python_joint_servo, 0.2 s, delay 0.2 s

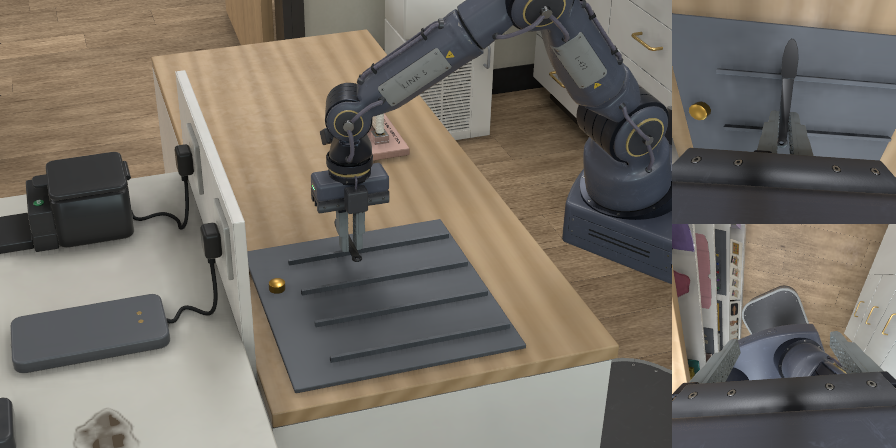R joints -30 -13 4 114 -16 90 53, 251 -168 281, 0 0 -100, -31 -95 0, 110. L joints 65 20 16 92 -22 54 -74, 304 575 61, 1 0 -100, -55 -83 0, 11. Torso joints 495. Base. Camera -667 1672 1000, 57 -63 -53, -75 -66 -2
right.servo_j([-0.528, -0.223, 0.061, 1.987, -0.272, 1.575, 0.924])
right.gripper.move(0.110)
left.servo_j([1.140, 0.355, 0.276, 1.607, -0.381, 0.943, -1.292])
left.gripper.move(0.011)
torso.move(0.495)
base.move(0.000, 0.000, 0.000)

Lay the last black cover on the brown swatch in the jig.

left.servo_j([0.916, 0.306, 0.304, 1.696, -0.444, 0.981, -1.001])
left.gripper.move(0.008)
